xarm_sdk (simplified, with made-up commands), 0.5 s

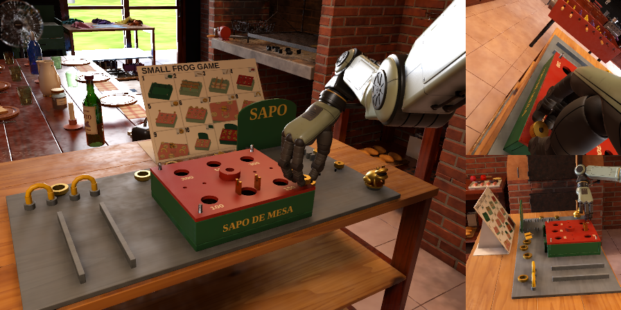R 677 -99 115, 0 0 -100, -20 98 0, 22, tips 19 34 149, 31 74 150, 8 76 150, -13 49 79. Base. Camera -85 308 522, 88 -27 -39, -28 -96 3
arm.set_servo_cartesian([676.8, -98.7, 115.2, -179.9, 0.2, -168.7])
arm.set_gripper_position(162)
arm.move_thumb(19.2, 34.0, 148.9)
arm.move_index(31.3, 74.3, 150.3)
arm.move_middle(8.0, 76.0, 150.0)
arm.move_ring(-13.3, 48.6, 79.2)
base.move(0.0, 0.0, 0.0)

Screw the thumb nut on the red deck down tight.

arm.set_servo_cartesian([677.4, -99.3, 114.7, -179.7, -0.1, -199.5])
arm.set_gripper_position(38)
arm.move_thumb(20.4, 47.4, 145.7)
arm.move_index(30.1, 69.7, 148.1)
arm.move_middle(7.4, 71.1, 147.7)
arm.move_ring(-13.3, 48.6, 73.0)
